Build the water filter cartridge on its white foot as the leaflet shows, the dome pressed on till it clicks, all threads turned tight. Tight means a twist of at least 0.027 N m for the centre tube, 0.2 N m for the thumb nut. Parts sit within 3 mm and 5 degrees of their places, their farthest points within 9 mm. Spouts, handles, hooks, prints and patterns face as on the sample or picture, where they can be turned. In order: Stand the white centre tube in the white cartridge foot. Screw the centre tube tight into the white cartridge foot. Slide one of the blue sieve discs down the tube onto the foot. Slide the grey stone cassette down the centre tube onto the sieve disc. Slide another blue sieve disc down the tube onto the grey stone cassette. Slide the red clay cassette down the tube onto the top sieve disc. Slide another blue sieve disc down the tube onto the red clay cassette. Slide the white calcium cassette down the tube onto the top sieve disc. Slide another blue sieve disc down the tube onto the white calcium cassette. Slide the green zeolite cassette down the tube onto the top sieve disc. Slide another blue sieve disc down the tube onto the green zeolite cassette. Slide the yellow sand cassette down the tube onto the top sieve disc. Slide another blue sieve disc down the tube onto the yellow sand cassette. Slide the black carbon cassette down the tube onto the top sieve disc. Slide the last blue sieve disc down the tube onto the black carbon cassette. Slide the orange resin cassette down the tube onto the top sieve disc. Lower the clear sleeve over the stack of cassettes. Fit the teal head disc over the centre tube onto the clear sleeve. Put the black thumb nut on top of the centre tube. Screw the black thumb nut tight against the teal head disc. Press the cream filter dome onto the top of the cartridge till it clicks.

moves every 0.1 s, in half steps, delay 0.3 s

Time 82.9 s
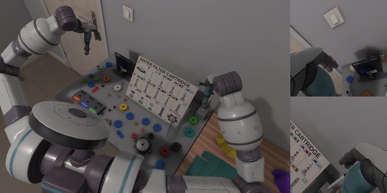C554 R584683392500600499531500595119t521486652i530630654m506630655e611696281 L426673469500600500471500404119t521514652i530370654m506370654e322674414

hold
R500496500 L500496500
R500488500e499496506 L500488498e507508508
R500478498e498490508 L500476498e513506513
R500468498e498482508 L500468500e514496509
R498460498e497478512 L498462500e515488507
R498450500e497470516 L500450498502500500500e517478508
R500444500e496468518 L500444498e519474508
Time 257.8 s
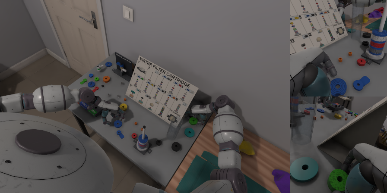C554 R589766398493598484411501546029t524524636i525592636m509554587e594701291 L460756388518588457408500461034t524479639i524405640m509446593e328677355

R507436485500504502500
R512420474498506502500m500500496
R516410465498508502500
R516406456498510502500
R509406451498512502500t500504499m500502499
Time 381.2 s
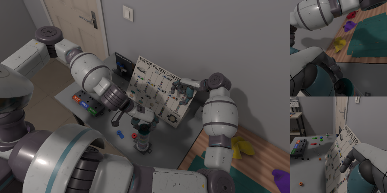C554 R551706402459588478454501589039t522517645i522598646m509554593e569681284 L505701353504600500401504485040t521472653i533412655m509412655e393641429

L501500496505414503500
L500500498505456503500
Le519494488
hold
hold
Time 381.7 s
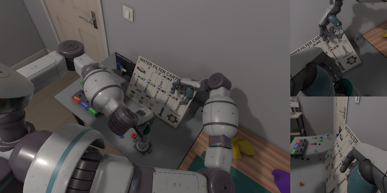C554 R551706401459588477454501589039t522517645i522598646m509554593e569681284 L506701353503600503453503412040t521472653i533412655m509412655e419651416

L498502500500508500500t500496500i500505500m500504500
L498500500500522500500t500494500i500506500m500506500
L498500502500556500500i500506500
L498500502500590500500t500495500i500506500m500506500e408460554
L495498503500606500500t500499500i500506500m500501500
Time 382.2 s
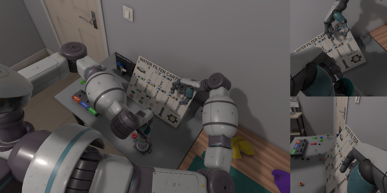C554 R551706402459588478454501589039t522517645i522598646m509554593e569681284 L505701353502600504453504412038t521471653i533413655m509413655e419650416

L495498505498608500500t500501500i500507500e385470548
L497498503496600499500t500495499i500503499m500503499
L500500502496590499500t500490497i499506497m500506497e425470524
L500502502496582499500t501485496i499508497m500508497
L500498502496570499500e469454510
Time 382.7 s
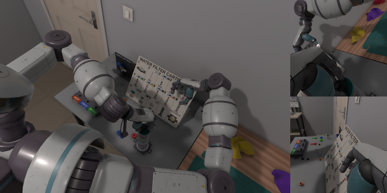C554 R551706402459588478454501589039t522517645i522598646m509554593e569681284 L505701353503600503405504468028t522467654i534420656m509418655e399641427

L500498502496562499500i499508498e487448503
L502498502496560499500
L502498502498558502500m499507498
L502498502498558502500e515516497
L502498502498560500500e519534496
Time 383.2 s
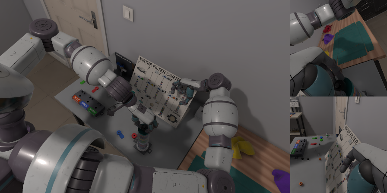C554 R551706402459588478454501589039t522517645i522598646m509554593e569681284 L505701353504600500407503537024t521464653i534420655m509419654e388630431

L502498502498562500500
L502498500498570502500
L504498501500580502500e562560477
L504498501500592502500
L504498499500602502500e600526456
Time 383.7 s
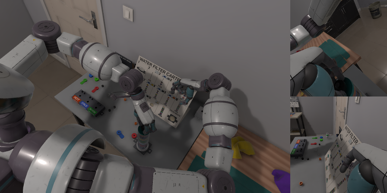C554 R551706402459588478454501589039t522517645i522598646m509554593e569681284 L505701354503600498440504580024t522464653i534420655m508420654e391636430

L504500499500608502500
L504498499502610502500e614492439
L503498497502610502500
L503498497503610503500e602474434
L503498497503586503500
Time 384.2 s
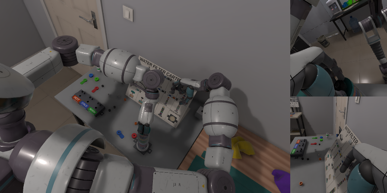C554 R551706402459588478454501589039t522517645i522598646m509554593e569681284 L505701354500600495521505598024t522464653i534420655m508420655e412647421

L502498498503544503500
hold
L500498500
Lt499490498i498507498
Lt499492498i498506498m501505498
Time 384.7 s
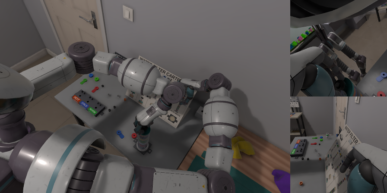C554 R551706401459588478454501589039t522517645i522598646m509554593e569681284 L506701353497600497584504555024t522464653i534420655m508420655e432644408

hold
L500496500t499490498i499507498
Lt500488497m500506498
Lt499490497
Lt500491498i499506499m500505498
